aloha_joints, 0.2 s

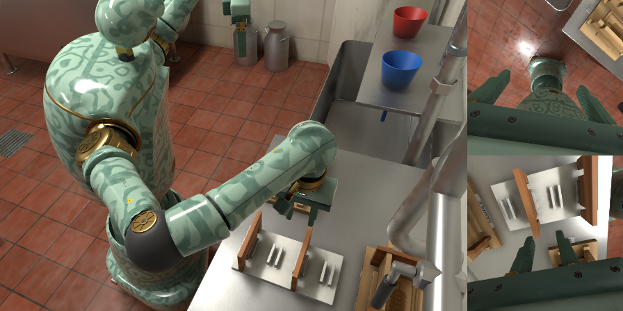R joints 129 59 -104 97 -116 119 -70, 515 -341 134, 0 0 -100, -93 38 0, 36. L joints 145 30 -89 101 -96 131 -151, 396 111 299, 0 0 -100, 0 -100 0, 110. Torso joints 230. Base. Camera 419 -761 758, -6 69 -72, 100 2 -6
[2.539, 0.526, -1.553, 1.758, -1.677, 2.279, -2.640, 1.00, 2.249, 1.021, -1.816, 1.697, -2.027, 2.076, -1.228, 0.32, 0.230, 0.000, 0.000, 0.000]

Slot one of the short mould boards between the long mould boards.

[2.540, 0.525, -1.553, 1.757, -1.677, 2.280, -2.640, 1.00, 2.255, 1.081, -1.856, 1.646, -2.058, 2.070, -1.340, 0.32, 0.230, 0.000, 0.000, 0.000]
